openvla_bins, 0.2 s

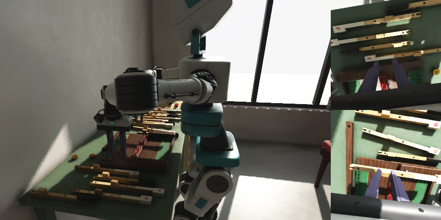R -150 56 1035, 1 94 35, 98 5 -17, 25. L -193 183 739, 1 94 34, -98 -5 17, 36. Base. Camera 525, -1 -94 -34

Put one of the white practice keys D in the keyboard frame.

123 143 103 128 128 128 30 128 128 128 128 128 128 72 128 128 128
